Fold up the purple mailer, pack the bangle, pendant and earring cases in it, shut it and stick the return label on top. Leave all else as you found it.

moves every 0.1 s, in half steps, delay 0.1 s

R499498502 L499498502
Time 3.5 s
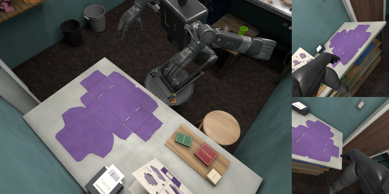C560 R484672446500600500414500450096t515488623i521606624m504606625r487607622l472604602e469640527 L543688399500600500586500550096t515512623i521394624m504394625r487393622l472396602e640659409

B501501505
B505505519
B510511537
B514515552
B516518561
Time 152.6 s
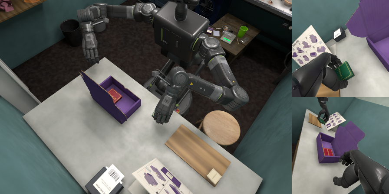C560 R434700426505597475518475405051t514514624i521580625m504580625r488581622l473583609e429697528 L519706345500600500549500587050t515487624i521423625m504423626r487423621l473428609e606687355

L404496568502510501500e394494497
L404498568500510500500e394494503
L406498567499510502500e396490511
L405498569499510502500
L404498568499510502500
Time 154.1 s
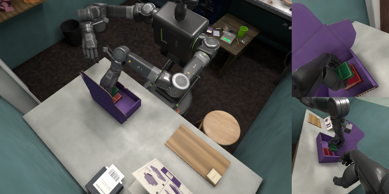C560 R434700426505597475518475405051t514514624i521580625m504580625r488581622l473583609e429697528 L454718384500600500566500575049t515487624i521423625m504423626r487422621l473428609e542687371

L503568499
L504542502
L504518502
L504504500
Le500492500
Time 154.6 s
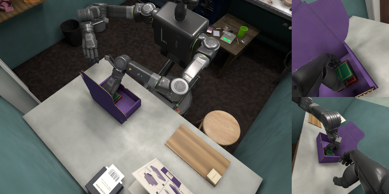C560 R434700426505597475518475405051t514514624i521580625m504580625r488581622l473583609e429697528 L454728384499600500566500575049t515487624i521423625m504423626r487422621l473428609e543693371

L503498499
hold
Lt500485498i500508499m500505499r501502500
Lt500495500i500503500m500502500r500501500
Lt500501500i500499500m500499500r500499500l500499500
Lt500501500i500499500r500498500l500498500
Lt500501500i500498500m500498500r500497500l500497500
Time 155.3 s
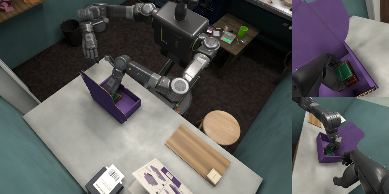C560 R434700426505597475518475405051t514514624i521580625m504580625r488581622l473583609e429697528 L454728384500600500566500575054t515490624i521421625m504421626r487421622l473426609e543692370

Lt500502500i500498500m500497500r500497500l500497500
Lt500505500i500494500m500494500r500494500l500493500
Lt500507500i500491500m500491500r500491500l500487500
Lt500504500
hold
hold
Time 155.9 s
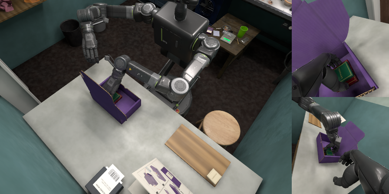C560 R434700426505597475518475405051t514514624i521580625m504580625r488581622l473583609e429697528 L454728384500600500566500575069t515496625i521412625m504412626r487411622l473412609e543692370

hold
hold
hold
L505498498
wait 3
L501452498
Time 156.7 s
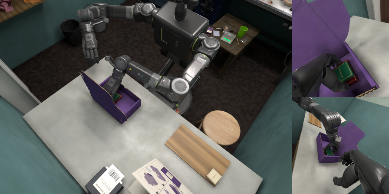C560 R434700426505597475518475405051t514514624i521580625m504580625r488581622l473583609e429697528 L454728384500600500566500575069t515496625i521411625m504411626r487411622l473412609e543692370

L502408501
L515384514
L533402523
L559434493501502498500e534468477
L581468453l500499500e567488455
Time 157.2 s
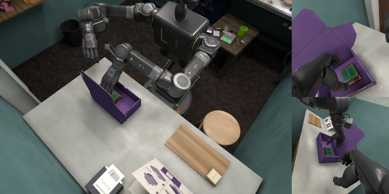C560 R434700427505597475518475405051t514514624i521580625m504580625r488581622l473583609e429697528 L459707386499600500566500575069t515496625i521411625m504411626r487411622l473412609e544682369

L593490425500502500500e589506446
L594496419500502500500l500499500e596512450
L591498420l499498499e597512457
L590498422501502498500
L591496420
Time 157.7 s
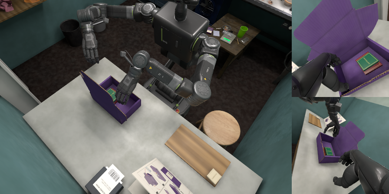C560 R434700426505597475518475405051t514514624i521580625m504580625r488581622l473583609e429697528 L481706367500600500567500574069t515496625i521411625m504411626r487411622l472410608e568684358

L591496420500502500500i500499500m500499500r500499500
L591498420500502500500l500499500
L591498420500502500500e606506490
L591498420500502500500
L591496420500502500500
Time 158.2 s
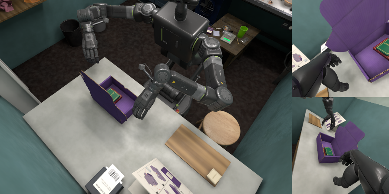C560 R434700426505597475518475405051t514514624i521580625m504580625r488581622l473583609e429697528 L503706347500600500568500573070t515496625i521411625m504410626r487410622l472408608e593687354

L591496420
L588496421498502499500t500501500i500499500r500499500
L591496420
L591498420500502500500
L591496420500502500500
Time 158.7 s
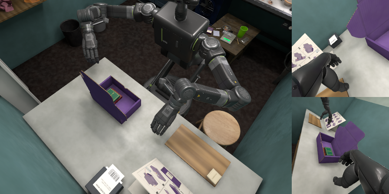C560 R434700426505597475518475405051t514514624i521580625m504580625r488581622l473583609e429697528 L525705328500600500570500572071t515496625i521410626m504410626r487409622l472408608e614689357

L590498422500502500500m500499500l500499500
L588496421500502500500e553494519
L588496421500502500500
L590496422
L590498422498502499500t500501500i500499500
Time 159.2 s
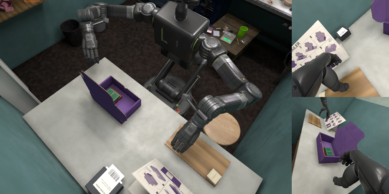C560 R434700426505597475518475405051t514514624i521580625m504580625r488581622l473583609e429696528 L547705308500600500571500570072t515496625i521410626m504410626r487409622l472407608e626688362

L588498421
L588498421500502500500
L590500422
L589502424500502500500
L589504424498502499500
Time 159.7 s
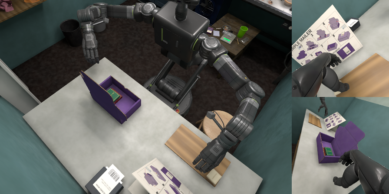C560 R434700426505597475518475405051t514514624i521580625m504580625r488581622l473583609e429696528 L569706289500600501572500569073t515497625i521409626m504410626r487409622l472407608e628688362

L583512427m500499500r500499500
L564538442
L543562463e498510499
L521552484
L509522495498500499500
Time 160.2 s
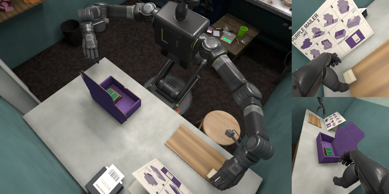C560 R434700426505597475518475405051t514514624i521580625m504580625r488581622l473583609e429696528 L583716276500600501573500569073t515497625i521409626m504409626r487408622l472407608e625689361

hold
hold
hold
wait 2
L497496505
hold
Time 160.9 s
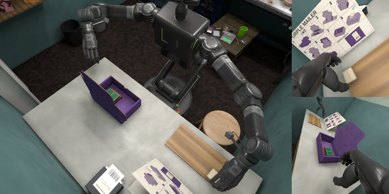C560 R434700426505597475518475405051t514514624i521580625m504580625r488581622l473583609e429696528 L583716276500600500573500568073t515497625i521409626m504409626r487408622l472407608e625689361

hold
hold
L497532505
L496564509
L496580507
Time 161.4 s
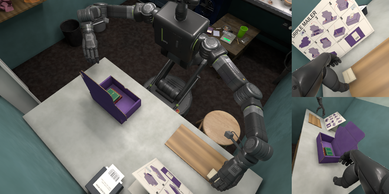C560 R434700426505597475518475405051t514514624i521580625m504580625r488581622l473583609e429696528 L582720277500600500573500568073t515497625i521409626m504409626r487408622l472407608e627691362

L500566504
L501538503
L501512503
hold
hold
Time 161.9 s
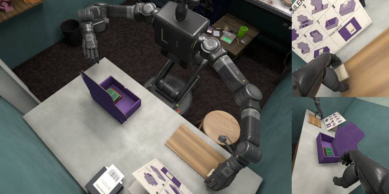C560 R434700426505597475518475405051t514514624i521580625m504580625r488581622l473583609e429696528 L582731277500600500573500568073t515497625i521409626m504409626r487408622l472407608e629694363

hold
Lt500495500i500505500m500505500r500506500l500505501
Lt500490500i500511500m500511500r500511500l500511501
Lt500489500i500511500m500512500r500512500l500512501
Lt500490500i500511500m500512500r500512500l500509499
Lt500491500i500505500m500506500r500505500l500502499
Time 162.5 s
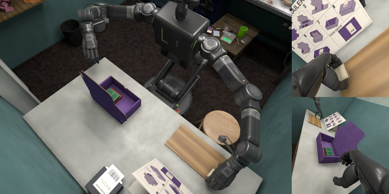C560 R434700426505597475518475405051t514514624i521580625m504580625r488581622l473583609e429696528 L582731277500600500573500568053t515487625i521420626m504420626r487420622l473420610e629694363

Lt500497500i500505500m500505500r500505500l500503500
Lt500493499i500504499m500502499r500501500l500505500
Lt502476495i499513498m500507498r500503499
Lt503460487i499520495m501511496r501505499
Lt503459487i499521495r501506499
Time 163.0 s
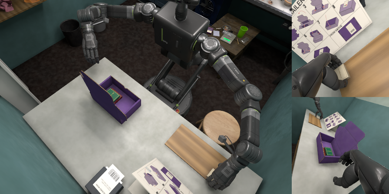C560 R434700426505597475518475405051t514514624i521580625m504580625r488581622l473583609e429696528 L582731277500600500573500568045t516484624i521424625m504424625r487424621l473426609e628694363

L499494502t502462487i500523494m501514496l500502500
L501488503t501466490i500521495m500513497r500505499l500503500
L501474503t500471492i500518496m500511497r500504499
L500454504t500477495i499515497m500509498r500503500
L498432504t499482496i499512498m500507498r500502500
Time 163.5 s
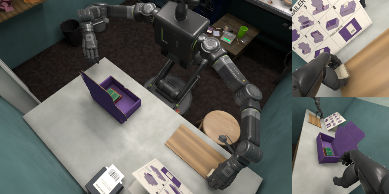C560 R434700426505597475518475405051t514514624i521580625m504580625r488581622l473583609e429696528 L582729277500600500573500568044t516483624i521424625m504425625r487425621l473429609e628693363

L498412504t499486498i500509499m500506499
L499420502t498488498i500508499
L499452502t499487498
L501484503t500482497i500509499
Lt500479496i500511498m501507498
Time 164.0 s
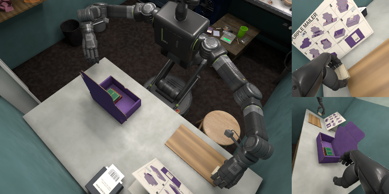C560 R434700426505597475518475405051t514514624i521580625m504580625r488581622l473583609e429696528 L582714277500600500573500569045t515485624i521425625m504425626r487425622l473429609e625689361

Lt500478496i500512498
L496494509
L472480533e520496510
L445464562500498500500e530494515
L426460582e529494514
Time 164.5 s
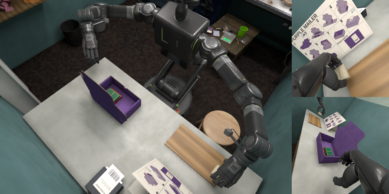C560 R434700426505597475518475405051t514514624i521580625m504580625r488581622l473583609e429697528 L579712280500600500573500569045t515484624i521425626m504425625r487425622l473429609e628688363

L418468584500498500500
L414482583
L413490582502498501500
L411492581
L411494581500498500500t501479496i499511498
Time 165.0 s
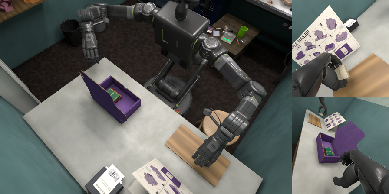C560 R434700426505597475518475405051t514514624i521580625m504580625r488581622l473583609e429696528 L558707300500600500571500570045t515484624i521425626m504425625r487425622l473429609e629689363

L411494581500498500500
L411496581e466496483
L410496578502498501500
L412496579
L409496580500498500500
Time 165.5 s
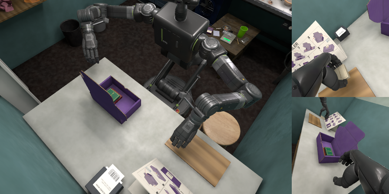C560 R434700426505597475518475405051t514514624i521580625m504580625r488581622l473583609e429697528 L536706319500600500570500571045t515484624i521425625m504425625r487425622l473429609e620689359

L412498579500498500500
L412498579
L412496579499498502500
L412496579499498502500e417492488
L412498579500498500500e408488492
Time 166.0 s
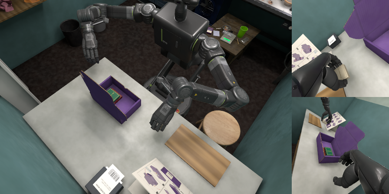C560 R434700426505597475518475405051t514514624i521580625m504580625r488581622l473583609e429697528 L514706338500600500569500573045t515484624i521425625m504425625r487425622l473429609e602688355

L412498579500498500500e403488497
L412498579500498500500e399490501
L413498577500498500500e398490508
L412498579500498500500e395490515
L413498577e395488522
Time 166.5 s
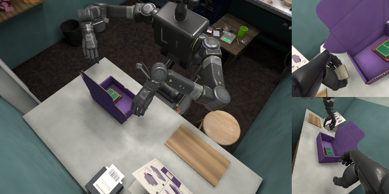C560 R434700426505597475518475405051t514514624i521580625m504580625r488581622l473583609e429697528 L492706357500600500568500574045t515484624i521425625m504425625r487425622l473429609e577685355

L415500576499498502500e399490528
L419508565e409494531
L430520548500498500500
L453550519
L474574498
